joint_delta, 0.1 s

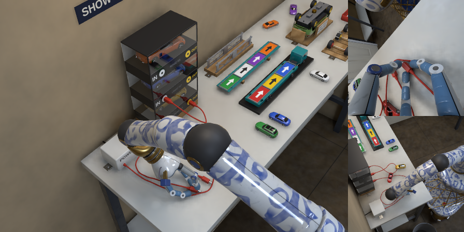R joints -23 56 -12 74 -4 90 -20, 470 66 19, -55 -38 -74, 61 43 -67, 22, tips 0 -19 147, 17 8 146, -17 9 147. Torso joints 465. Base. Camera -7 395 955, 58 -35 -73, -57 -82 -6

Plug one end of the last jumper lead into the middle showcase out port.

R500503500502500496501492t500506500i497500501m505498500 B500500500
